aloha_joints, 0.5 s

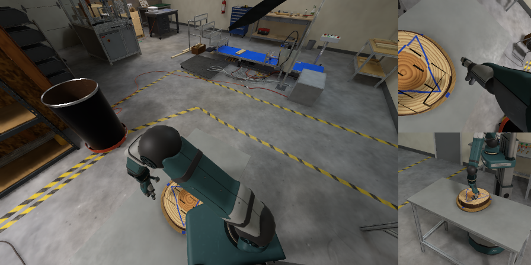R joints -57 46 104 30 -75, 330 366 193, 40 -45 -80, -54 59 -60, 0, tips 65 95 80, 23 80 105, 4 84 111. Torso joints 847. Base. Camera 17 164 976, 65 -8 -76, -12 -99 0
[-0.997, 0.807, 1.821, 0.515, -1.308, 0.00, 0.065, 0.095, 0.080, 0.023, 0.080, 0.105, 0.004, 0.084, 0.111, 0.847, 0.000, 0.000, 0.000]

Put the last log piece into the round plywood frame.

done
